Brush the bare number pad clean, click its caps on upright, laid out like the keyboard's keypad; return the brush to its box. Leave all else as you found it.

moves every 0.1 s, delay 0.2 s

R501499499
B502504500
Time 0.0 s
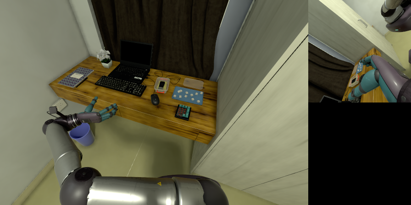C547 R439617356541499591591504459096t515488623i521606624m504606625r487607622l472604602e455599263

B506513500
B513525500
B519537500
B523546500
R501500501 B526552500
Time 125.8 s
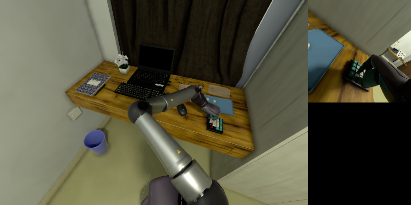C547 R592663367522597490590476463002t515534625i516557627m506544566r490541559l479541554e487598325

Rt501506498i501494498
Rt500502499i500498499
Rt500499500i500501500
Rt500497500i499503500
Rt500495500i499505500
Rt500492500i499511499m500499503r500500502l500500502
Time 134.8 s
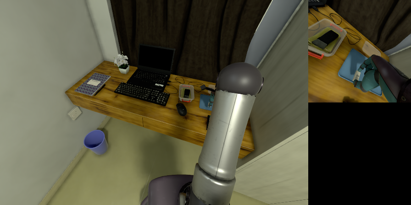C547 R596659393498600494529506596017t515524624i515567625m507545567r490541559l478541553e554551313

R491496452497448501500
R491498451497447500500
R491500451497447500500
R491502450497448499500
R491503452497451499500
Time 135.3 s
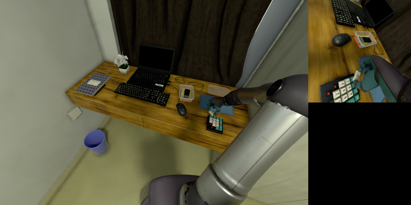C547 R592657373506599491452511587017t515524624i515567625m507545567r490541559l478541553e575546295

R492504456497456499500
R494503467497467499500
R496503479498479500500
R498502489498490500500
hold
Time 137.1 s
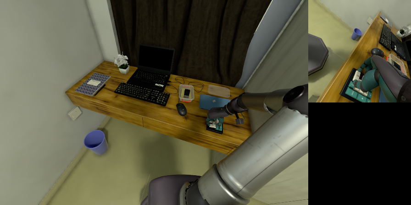C547 R588661353514599494407516533017t515524624i515567625m507545567r490541559l478541553e582548290

hold
hold
hold
hold
hold
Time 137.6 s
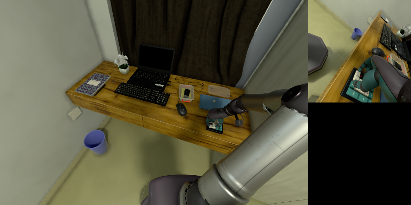C547 R588663353515599495407515533017t515524624i515567625m507545567r490541559l478541553e582548290

Rt500503499i500497499r500501500
Rt501500500i500499500r500500499
Rt500498500i500502500r500499500
Rt500496500i500504500r500499500
Rt500494500i500508500m500500502r500500502l500500502
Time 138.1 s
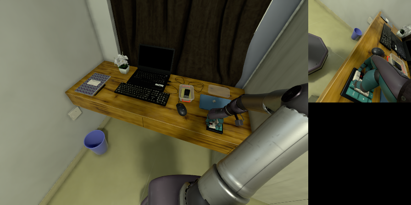C547 R588663353515599495407515533018t515523624i515568625m507545567r490541559l478541553e582548290

Rt500494500r500500502l500499504
Ri500503500m500499505
Rm500499505r500500502l501499503
R499496499500500499500t500501500m499499504r500500502l501499503
R499490499499500497500m499500503r500500502l500500502
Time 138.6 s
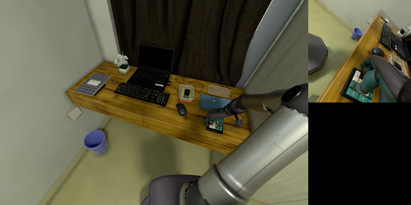C547 R588663353515599495407515533028t515516624i515575625m507544569r490540561l478540557e582548290

R506485498498500495500t500502500r500500502l500500501
R519486496497500494500m500500501r500500502l500500501
R524493495498500494500t500501500r500500502
R517504496r500500502
R507511497
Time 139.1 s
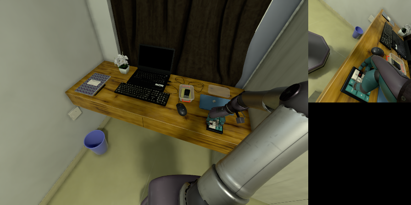C547 R591659352520598493408521533027t515518624i515575625m506543574r490540564l478539559e579546290

R501514499
R500512499
hold
Ri500503501
Ri500504501
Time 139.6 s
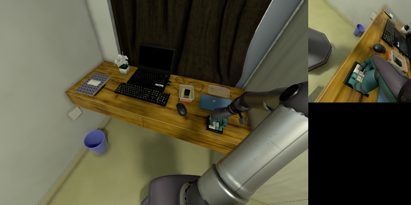C547 R595661352522597493408523533025t515518624i515572625m506543574r490540566l478539560e581547291

Ri500505502
Ri500506502
hold
Ri500507502
R503504498t500505500i500498501
R503497498i500497501
R503494499499502498500t500505500i500495500
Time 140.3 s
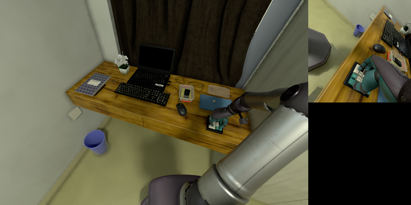C547 R595661352521598493408522533024t515518624i516572625m506543574r490540566l478539560e581547291

R502494503499505497500t500505500i500493500
R503494512498515496500t500504500
R506496525497529495500t500501500i500499500
R510496536496542494500t500505499i500494498m500500499r500500499l501500499
R512497544496551495500t499502500i499499500m500501500r500501500l501500500
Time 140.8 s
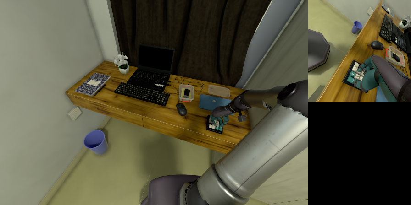C547 R596659354523596488414526543014t516526624i515566626m506543574r490540566l478539560e579546291

R514497546496555496500
R515499547498556498500m500500501r500500501
R516499547501557499500
R516501546504557500500
R516501545506557499500
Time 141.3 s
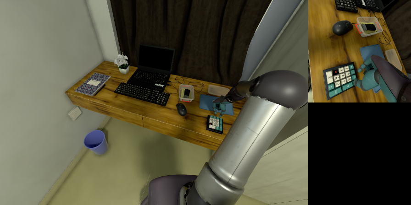C547 R602658373509594467472534590012t515528624i515566626m506544574r490540566l479539560e572549303

R515503544508557497500
R514504544510557494500
R514505543512558491500
R513506541512556488500
R511505539511552486500e431557548
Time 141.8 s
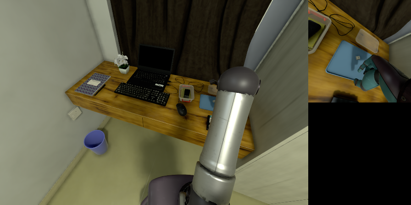C547 R608660394487597480555524580012t515528625i515566626m506543574r490540567l479539560e559557318

R507504533509541486500e442558539
R503502523506527489500
R502501511503515493500
hold
hold
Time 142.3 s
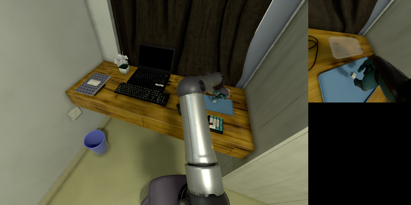C547 R612662410498600500595502531012t515528625i515566626m506543574r490540567l479539560e534577335

hold
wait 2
R500504499
R500508499499501499500
R500512499
R500513500
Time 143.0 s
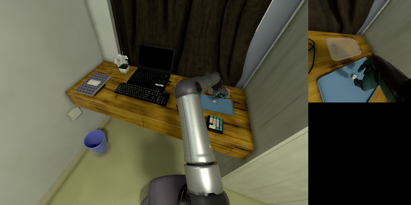C547 R612663410500600501596500528012t515528625i515566626m506543574r490540567l479539560e532580337

R501511500
R501508499
hold
hold
hold
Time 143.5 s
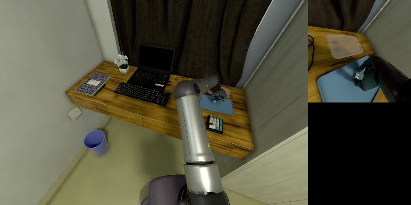C547 R612668411501600500596500527012t515528625i515566626m506543574r490540567l479539560e532584338

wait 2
Rt500506500i501493500
hold
Rt500506500i501492500
Rt500505500i501492500
Rt501503499i501495498r500500499
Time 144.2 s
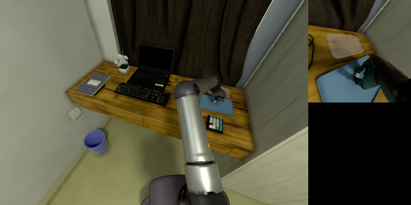C547 R612668410501600500596500527004t515532625i516560626m506543574r490540567l479539560e532584338

Rt501506498i501492497m500500497r500500497l500500498
R500498500l500500497
R500492500t501510498i501491498m500500497r500500497
R499486498500498501500m500500497r500500497l500500497
R498483495500494501500m500500497r500500497
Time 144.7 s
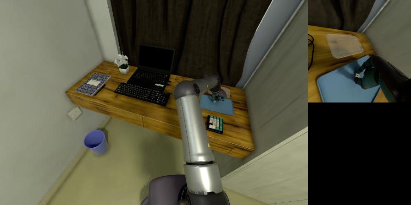C547 R612668411500600500596500527003t515533625i516558626m506543572r490540564l479539558e532584338

R496484488499485502500
R492487478499471503500m500500497r500501498l500501498
R488490469498459504500
R484492464497452504500
R482492463497449504500
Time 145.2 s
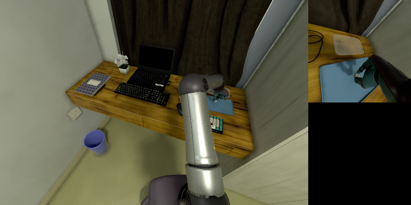C547 R610662405498600498587503549002t515533625i516557627m506544568r490540560l479540554e535573333

R481492464496448503500
R481491464496447503500
R481492463496445502500
R480494461495444502500
R480496459495443501500
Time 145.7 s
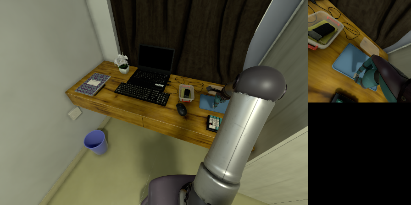C547 R602659389499599489525511596002t515533625i516557627m506544567r490541560l479540554e564550309

R479498458495443501500
R479500458495442500500
R479502458495443499500
R480503460495446498500
R483503464496453498500
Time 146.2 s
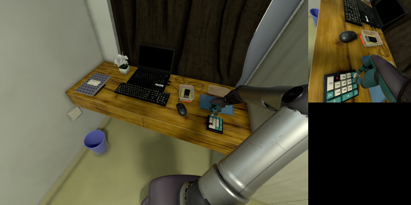C547 R593658371513598486442519579002t515533625i516557627m506544567r490541560l479540554e583550292

R488503473497466499500
R493502483497480499500
R497501492498491500500
hold
hold
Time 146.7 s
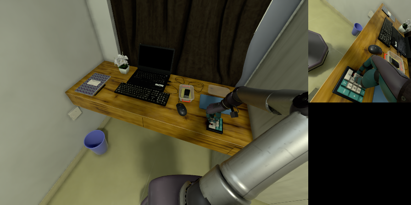C547 R588659359523597492409525534002t515533625i516557627m506544567r490541560l479540554e587550288

hold
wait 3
R499502499500501500500
R498504499
R497505499501501499500
R497506499501501499500
